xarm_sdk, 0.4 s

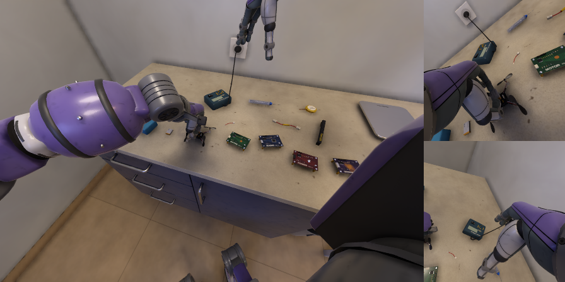R 502 -320 1057, 0 0 -100, 100 0 0, 96, tips 15 -12 123, 21 106 124, 4 106 125, -13 107 122. L 496 -139 834, 0 0 -100, -71 71 0, 10, tips 20 -30 107, 18 -65 107, 6 -45 63, -10 -43 56. Camera 183 -35 1190, 55 -29 -78, -46 -89 0
right.set_servo_cartesian([502.5, -320.5, 1056.8, 180.0, 0.0, 90.0])
right.set_gripper_position(850)
right.move_thumb(14.9, -12.0, 123.1)
right.move_index(21.1, 105.6, 124.2)
right.move_middle(3.9, 106.3, 125.3)
right.move_ring(-12.6, 106.7, 121.6)
left.set_servo_cartesian([496.4, -139.3, 833.7, -179.9, 0.2, -135.1])
left.set_gripper_position(88)
left.move_thumb(19.6, -30.1, 107.5)
left.move_index(17.5, -65.2, 107.2)
left.move_middle(6.3, -45.0, 62.9)
left.move_ring(-10.1, -42.7, 56.0)

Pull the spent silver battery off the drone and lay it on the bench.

right.set_servo_cartesian([502.7, -320.4, 1056.6, 180.0, 0.0, 90.0])
left.set_servo_cartesian([502.2, -139.4, 837.1, -180.0, 0.1, -135.3])
left.set_gripper_position(0)
left.move_thumb(19.9, -55.3, 90.4)
left.move_index(23.0, -41.9, 93.4)
left.move_middle(6.3, -45.4, 63.0)
left.move_ring(-10.1, -42.8, 56.0)
